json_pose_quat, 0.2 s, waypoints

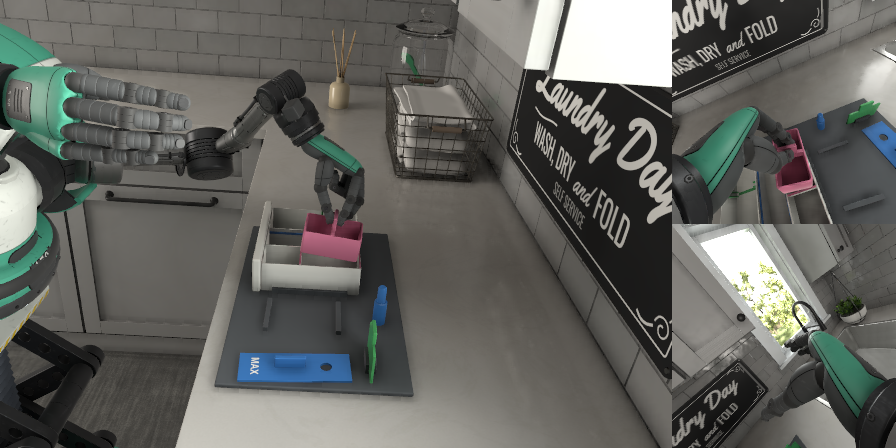R 448 -261 1345, 90 41 -17, 44 -87 21, 96, tips 15 -12 123, 21 106 124, 4 106 125, -13 107 122, -28 104 102. L 617 82 1062, 0 -30 -95, -99 -11 3, 1, tips 15 -37 124, 24 -52 126, 7 -54 125, -10 -42 56, -22 -41 51. Base. Camera 619 -796 1521, 0 88 -47, 100 4 7
{"right": {"position": [0.448, -0.261, 1.345], "rotation": [0.069, -0.726, -0.243, -0.639], "gripper": 0.096, "thumb": [0.015, -0.012, 0.123], "index": [0.021, 0.106, 0.124], "middle": [0.004, 0.106, 0.125], "ring": [-0.013, 0.107, 0.122], "little": [-0.028, 0.104, 0.102]}, "left": {"position": [0.617, 0.082, 1.062], "rotation": [0.113, 0.736, -0.659, 0.102], "gripper": 0.001, "thumb": [0.015, -0.037, 0.124], "index": [0.024, -0.052, 0.126], "middle": [0.007, -0.054, 0.125], "ring": [-0.010, -0.042, 0.056], "little": [-0.022, -0.041, 0.051]}, "base": [0.000, 0.000, 0.000]}

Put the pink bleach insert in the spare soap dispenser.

{"left": {"position": [0.619, 0.088, 1.062], "rotation": [0.107, 0.759, -0.634, 0.103], "gripper": 0.000, "thumb": [0.019, -0.058, 0.115], "index": [0.020, -0.040, 0.121], "middle": [0.006, -0.044, 0.120], "ring": [-0.011, -0.042, 0.056], "little": [-0.021, -0.041, 0.051]}}
